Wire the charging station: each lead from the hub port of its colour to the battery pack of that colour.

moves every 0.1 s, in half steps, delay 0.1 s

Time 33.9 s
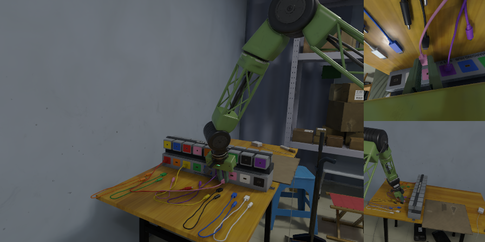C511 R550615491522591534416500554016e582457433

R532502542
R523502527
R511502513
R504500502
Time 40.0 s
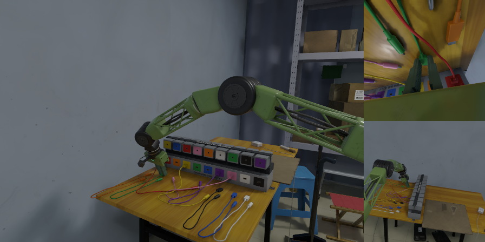C511 R481624524528591531426500567016e549517445

R504468500500498500500
R516458497500496500500
R532462495500494500500
R552462492500494500500
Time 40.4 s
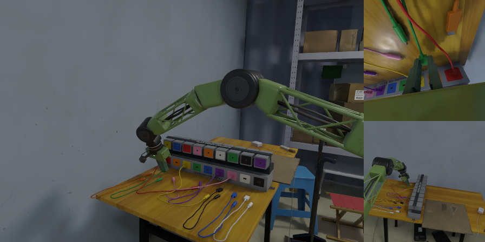C511 R484616524527591532424500565016e553508444

R569466489500492498500
R577474488500490498500
R581484488500490500500
R579498490502490500500
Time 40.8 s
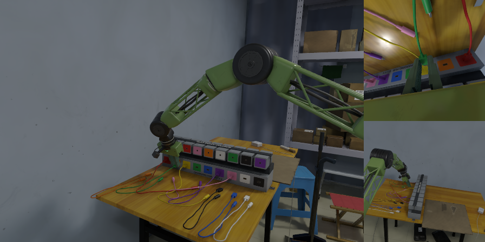C511 R501610521525591534419500559016e562489442

R573510489500492498500
R558520495500494498500
R548522502500494498500
R536516510
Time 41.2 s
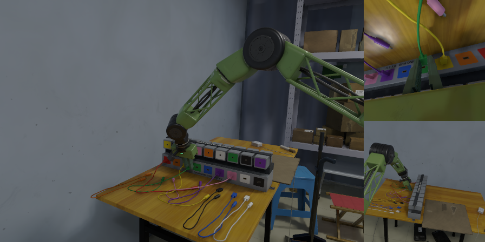C511 R514614520523590536416500554016e568481443

R523508513
R510504508
hold
R500500500
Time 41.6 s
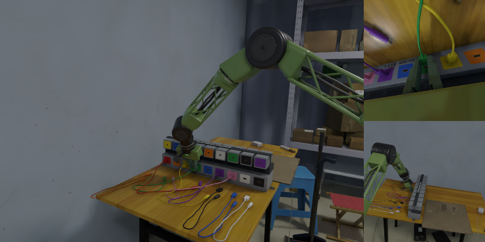C511 R517615522524590536416500554016e570481445

hold
hold
hold
hold
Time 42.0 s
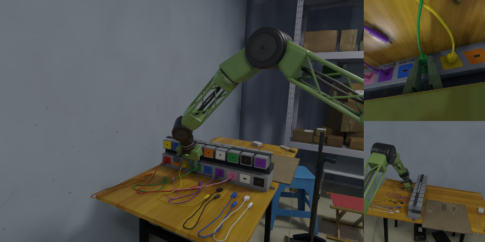C511 R517615522524590536416500554016e570481445

R502500504
R506500508
R508500510
R507500512
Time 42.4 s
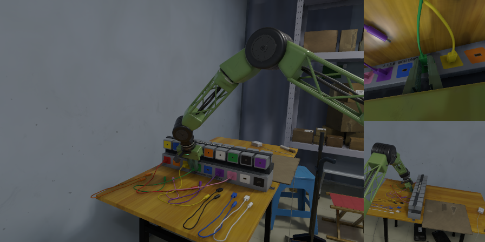C511 R518615523524590536416500554016e570481445

R509500514502500500500
R511500519
R511500519
R511500519
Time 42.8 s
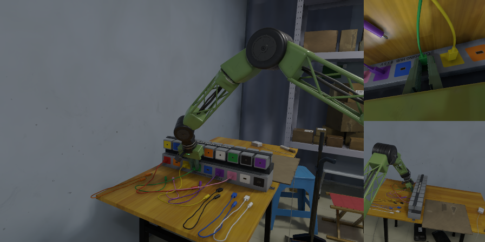C511 R519615525523590536416500554016e571481447

hold
hold
R502500506
R498500500504500498510
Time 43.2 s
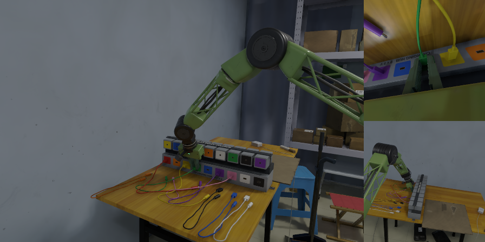C511 R519615525523591535416500554016e571481447

R500500500
hold
hold
R498498498
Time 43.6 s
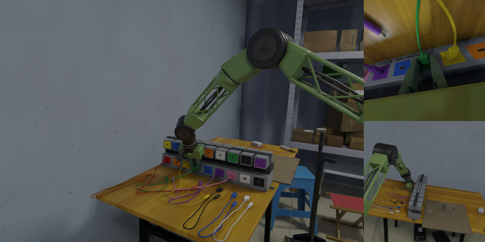C511 R520615525523590536416500554026e571481447

R490482490498500500500
R483470483
R469472481498502502500
R451484482500504502500
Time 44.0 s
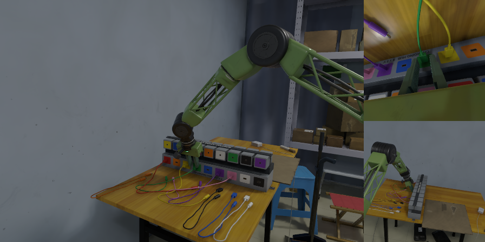C511 R515610522523591535416500555026e570479444

R428496491500506500500
R410504500500508500500
R406510506498510500500
R406510506500510500500
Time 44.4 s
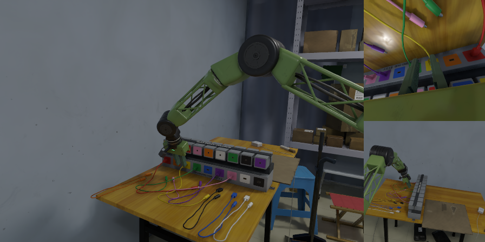C511 R497610521525591533420500560026e561491442

R404510506500510500500
R406512506500510502500
R414512508500510502500
R420510506500510500500
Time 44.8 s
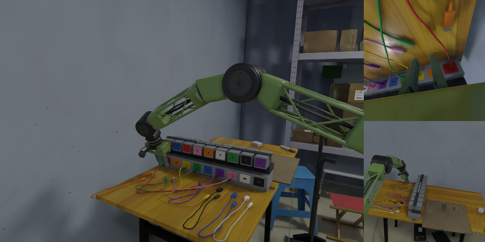C511 R477612523527591530425500566026e549513443

R430512507500508500500
R442510505502506502500
R454510504502504502500
R472514503
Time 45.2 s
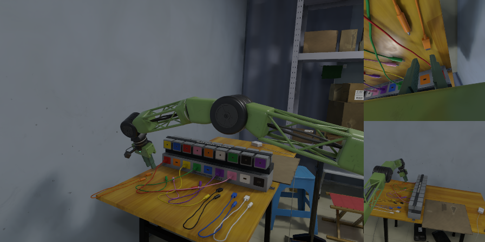C511 R464614524528591529428500570026e542538444

R488516503
R496504502
hold
hold
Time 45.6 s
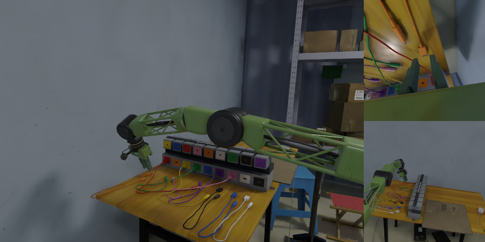C511 R462616524528591529428500570026e541544444

hold
R500516502
R500530502500502498500
R500536500
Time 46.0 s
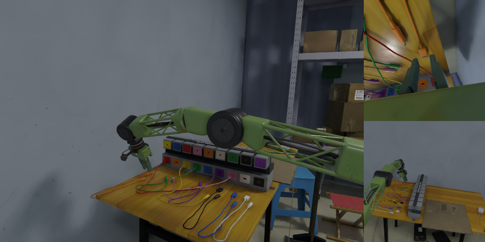C511 R462619524529591529429500570026e540547444

R500530500500500500500
R500514500
R500508500500500500483
R500504500
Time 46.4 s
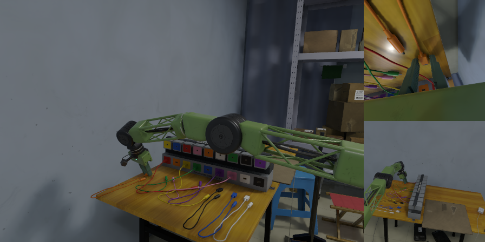C511 R462624524529591529429500570025e540549444

hold
hold
hold
hold
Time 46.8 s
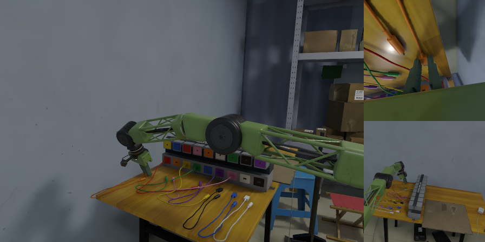C511 R462624524529591529429500570016e540550444

R502480502500498500500
R504458502
R514448505500494500500
R526460511500492500500
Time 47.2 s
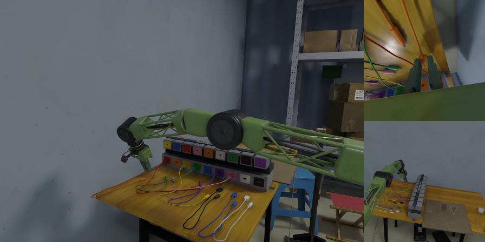C511 R463617525528591530427500568016e541541444

R547468520500490500500
R563482527500488500500
R577492530498486502500
R583500534498484502500
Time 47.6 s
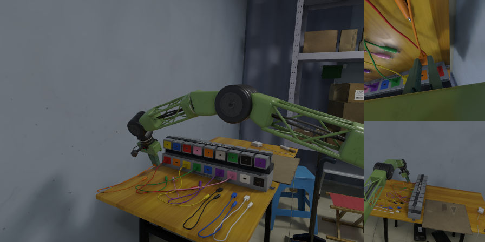C511 R476612530525591532421500562016e550518447

R575506531500486500500
R561514529500488500500
R545512524
R531506521
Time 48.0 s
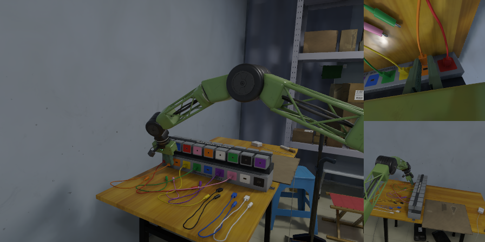C511 R490614536522591534416500554016e558506451

R516504511
hold
hold
hold
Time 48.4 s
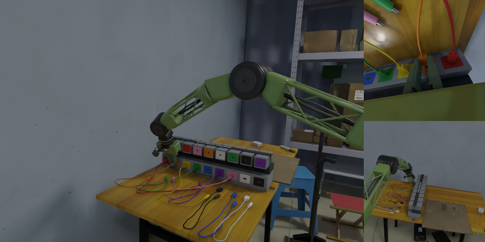C511 R492615538522591534416500554016e559505452

hold
hold
hold
hold
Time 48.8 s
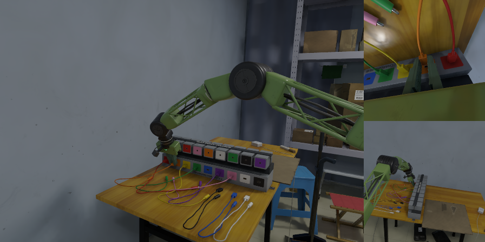C511 R492615538522591534416500554016e559506452

R502500504
R504500508
R506500510
R507500512
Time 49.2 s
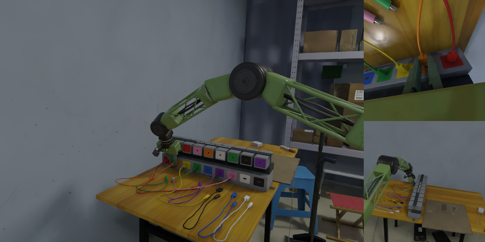C511 R493615539522591534416500554016e560506452

R509500514
R511500519
R513502521
R513502521
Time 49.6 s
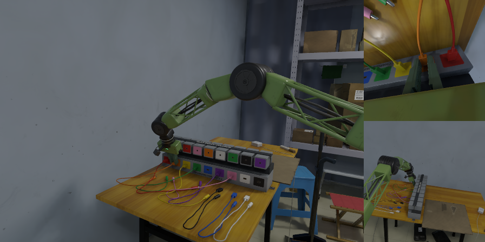C511 R493615540521592533416500554016e560506453

R513502521
hold
hold
R509500514502500498500
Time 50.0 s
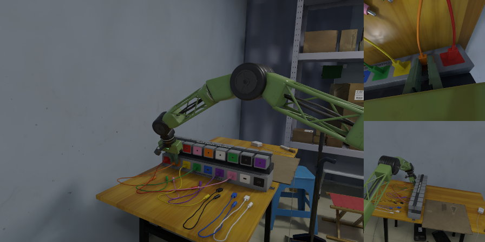C511 R494615541521592533416500554016e561506454

R507500512
R504500506
R500500502504500498510
R502500502
hold
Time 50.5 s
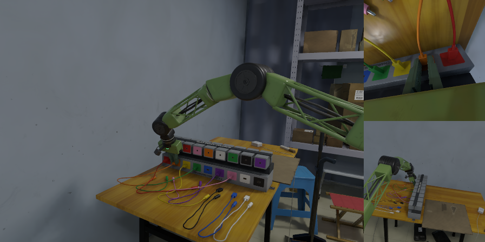C511 R495615542522592534416500554023e561506454

hold
R498494498500500500500
R493480486
R491468474498500502500
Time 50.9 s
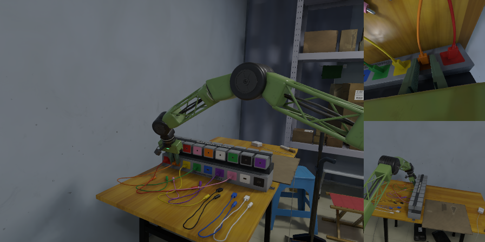C511 R494613540522592534416500554026e561505453

R500474462
R516486455
R539494442
R563498435
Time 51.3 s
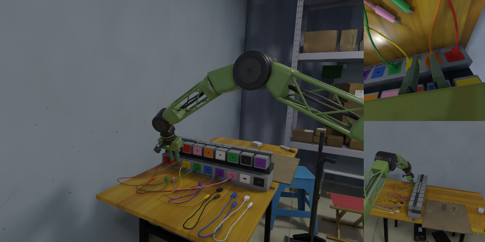C511 R497609530521592533416500554026e563493447

R575500433
R577502433500502498500
R577504433
R577502433
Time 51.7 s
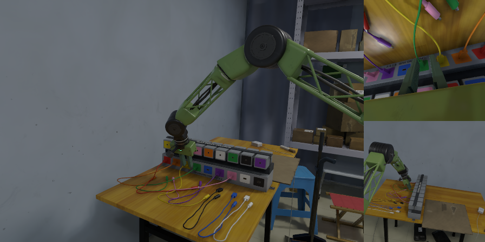C511 R514610515522592534416500554026e570476440

R577502433
R577502433
R577504433
R577504433
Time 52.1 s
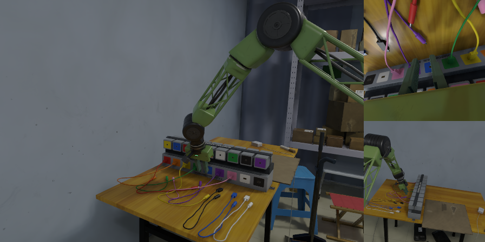C511 R531610500521592534416500554026e576464434

R575502433
R575502433
R577504433
R577506433
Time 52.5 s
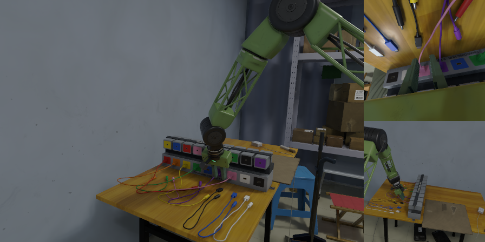C511 R548611485522592534416500554026e582454428

R575510433500502498500
R571512437
R561512447
R546512460
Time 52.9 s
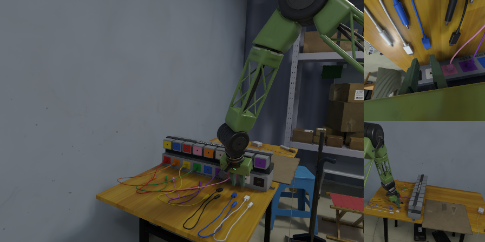C511 R563613471522591534416500555026e585449424

R529514477
R515514489
hold
hold
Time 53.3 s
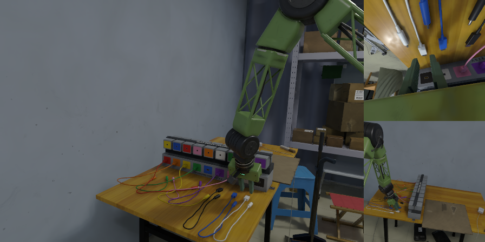C511 R567616468522591534416500555026e585449423

R500500500
hold
R500506500
R500518500500498500500
R500530502
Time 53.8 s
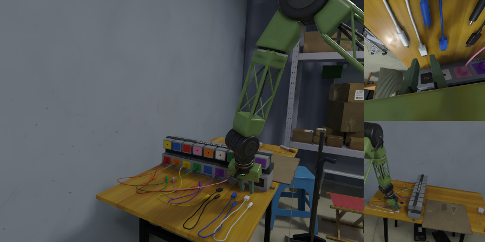C511 R567617468522591534416500555026e584451424

R500532502
R500526500
R500516498
R500508500502498500483
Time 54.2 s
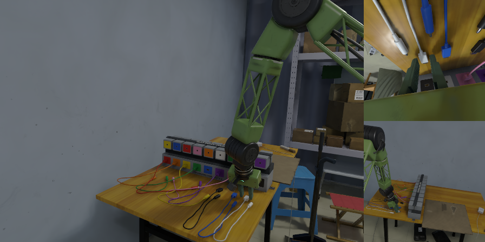C511 R567623468522591534416500554026e580455427

hold
R502502500500500500500
hold
hold
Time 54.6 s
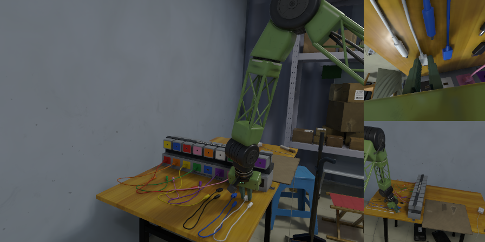C511 R567624468522591535416500554016e580455427

hold
hold
R500486502
R500470504
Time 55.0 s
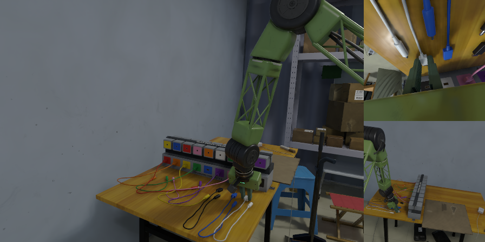C511 R567623468522591535416500554016e581454426

R499468514
R499474526
R498480544
R497482558
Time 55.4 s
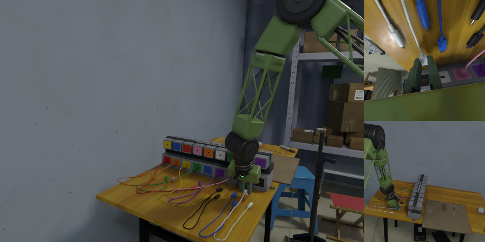C511 R567617472522591534416500554016e586451427

R499488564
R501492562502500500500
R504498550
R506502534
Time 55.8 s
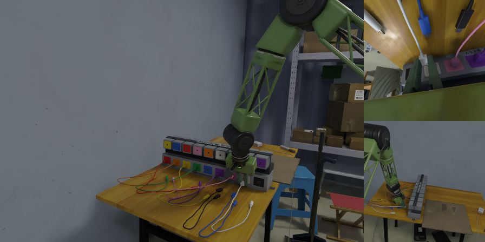C511 R567615486522591535416500554016e589452434

R505500516
R502500506
hold
hold
